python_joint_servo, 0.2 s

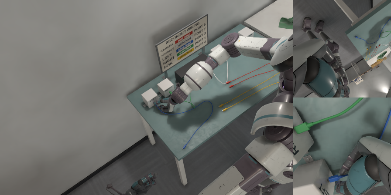R joints 68 33 -93 87 27 -48 -106, 781 -89 42, 95 14 -28, -29 5 -96, 6, tips 21 39 153, 24 77 155, 9 54 93. L joints 60 54 -71 51 142 -115 51, 537 425 215, -49 -77 41, 18 37 91, 11, tips 21 -36 153, 23 -80 155, 9 -54 93. Torso joints 553. Base. Camera 108 777 1560, 40 -47 -79, -88 -44 -19
right.servo_j([1.188, 0.576, -1.619, 1.525, 0.463, -0.838, -1.842])
right.gripper.move(0.006)
right.move_thumb(0.021, 0.039, 0.153)
right.move_index(0.024, 0.077, 0.155)
right.move_middle(0.009, 0.054, 0.093)
left.servo_j([1.043, 0.949, -1.233, 0.899, 2.473, -2.003, 0.896])
left.gripper.move(0.011)
left.move_thumb(0.021, -0.036, 0.153)
left.move_index(0.023, -0.080, 0.155)
left.move_middle(0.009, -0.054, 0.093)
torso.move(0.553)
base.move(0.000, 0.000, 0.000)

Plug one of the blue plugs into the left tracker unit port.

right.servo_j([1.169, 0.577, -1.608, 1.514, 0.434, -0.802, -1.823])
right.gripper.move(0.002)
right.move_thumb(0.021, 0.043, 0.153)
right.move_index(0.024, 0.073, 0.155)
left.move_middle(0.009, -0.054, 0.092)
